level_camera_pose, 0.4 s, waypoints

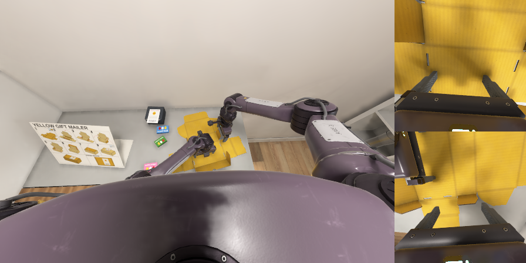R 155 751 383, 0 100 0, -25 0 97, 101. L 44 828 268, 0 100 0, 97 0 25, 110. Base. Camera 842, 0 89 46, 100 0 0
R539688346500600500475500597101 L511707317500600500597500525110 B500500500

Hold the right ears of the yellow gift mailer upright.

R539688346500600500475500597110 L510710317500600500597500525110
